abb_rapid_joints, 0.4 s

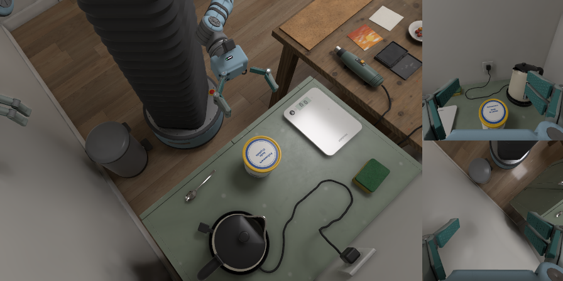R joints 70 0 45 0 -115 0, 553 -212 326, 0 0 -100, 0 100 0, 120. L joints -5 17 115 -43 -47 -123, 469 402 300, 83 54 -12, 54 -84 0, 120. Torso joints 488. Camera 796 378 874, -36 -11 -93, -9 99 -8
T_ROB_R: MoveAbsJ [69.8,0.0,45.2,0.0,-115.1,0.1], vmax, fine, tool0;
T_ROB_R: g_MoveTo 120.0;
T_ROB_L: MoveAbsJ [-5.0,17.4,114.9,-42.9,-47.5,-123.4], vmax, fine, tool0;
T_ROB_L: g_MoveTo 120.0;
Set_torso [487.5];

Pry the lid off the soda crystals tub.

T_ROB_R: MoveAbsJ [69.8,0.0,45.5,0.0,-115.3,0.0], vmax, fine, tool0;
T_ROB_L: MoveAbsJ [-5.0,17.6,114.9,-42.7,-47.5,-123.2], vmax, fine, tool0;
Set_torso [480.9];
